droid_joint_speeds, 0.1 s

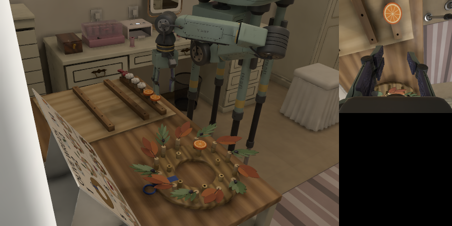R joints -79 111 63 136 57 93 -125, 514 20 138, 1 1 -100, -89 45 0, 47. Torso joints 589. Base. Camera 1293 722 672, -65 -55 -52, -67 74 5

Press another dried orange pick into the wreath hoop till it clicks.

[0.64, -0.18, 0.05, 0.23, 0.13, -0.01, -0.69, 0.60, 0.000, 0.000, 0.000, 0.00]
